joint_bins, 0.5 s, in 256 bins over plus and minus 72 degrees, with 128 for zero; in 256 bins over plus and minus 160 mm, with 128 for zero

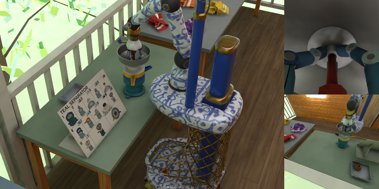R joints -44 11 -49 129 13 45 93, 390 -4 973, 0 1 -100, -28 -96 -1, 16, tips 0 -16 145, 15 7 145, -12 8 145. Torso joints 543. Base. Camera -616 1555 2242, 40 -66 -64, -85 -52 1

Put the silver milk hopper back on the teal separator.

128 128 128 128 128 128 128 35 128 105 142 157 144 151 100 142 151 128 128 128 128
